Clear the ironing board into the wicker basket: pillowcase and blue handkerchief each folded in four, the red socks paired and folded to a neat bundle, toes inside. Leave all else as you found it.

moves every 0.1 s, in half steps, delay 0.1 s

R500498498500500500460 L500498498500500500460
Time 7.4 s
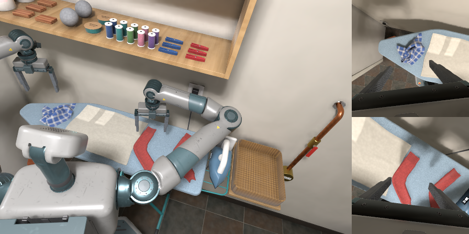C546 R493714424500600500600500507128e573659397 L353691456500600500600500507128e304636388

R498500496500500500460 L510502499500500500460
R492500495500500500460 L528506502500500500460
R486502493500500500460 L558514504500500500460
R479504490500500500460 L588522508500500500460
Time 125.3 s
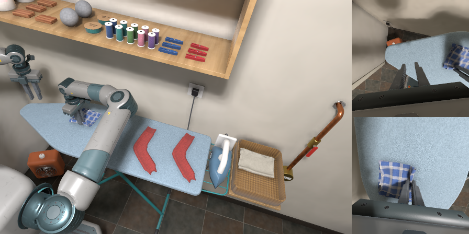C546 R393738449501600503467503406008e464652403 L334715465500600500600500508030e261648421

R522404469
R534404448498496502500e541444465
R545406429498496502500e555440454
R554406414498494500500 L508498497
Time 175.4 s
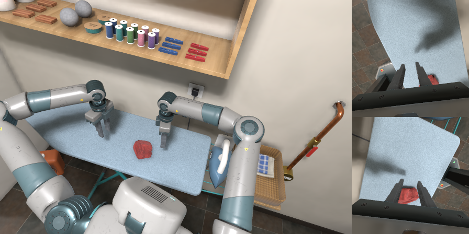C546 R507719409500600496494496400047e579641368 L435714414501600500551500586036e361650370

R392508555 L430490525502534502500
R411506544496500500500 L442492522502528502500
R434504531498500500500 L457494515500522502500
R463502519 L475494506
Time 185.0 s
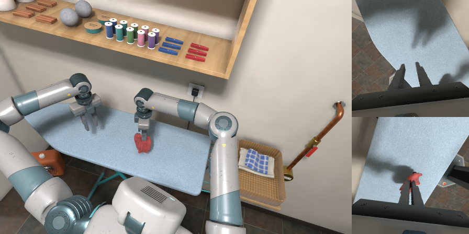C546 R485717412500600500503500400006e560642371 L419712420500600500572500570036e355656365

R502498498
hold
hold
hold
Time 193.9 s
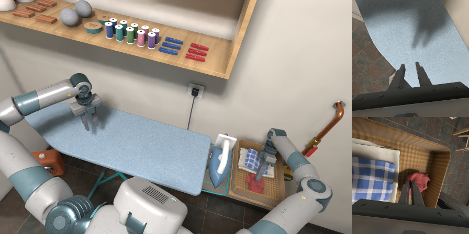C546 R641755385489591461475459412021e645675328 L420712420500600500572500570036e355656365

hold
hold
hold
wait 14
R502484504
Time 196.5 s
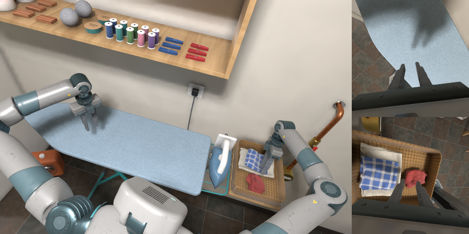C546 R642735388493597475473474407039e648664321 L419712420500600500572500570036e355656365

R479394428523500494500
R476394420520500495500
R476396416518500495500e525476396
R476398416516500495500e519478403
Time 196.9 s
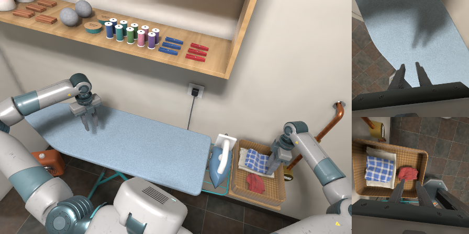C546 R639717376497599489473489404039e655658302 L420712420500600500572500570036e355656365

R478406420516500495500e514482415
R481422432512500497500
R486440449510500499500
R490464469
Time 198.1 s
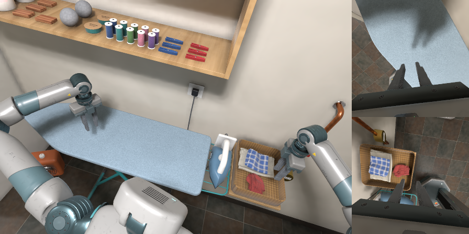C546 R634699362500600500473500404039e658655283 L420712420500600500572500570036e355656365

hold
hold
hold
hold
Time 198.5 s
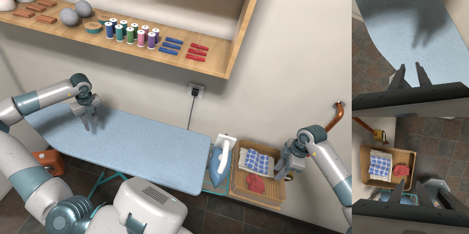C546 R634699362500600500473500404039e658655283 L420712420500600500572500570036e355656365

done
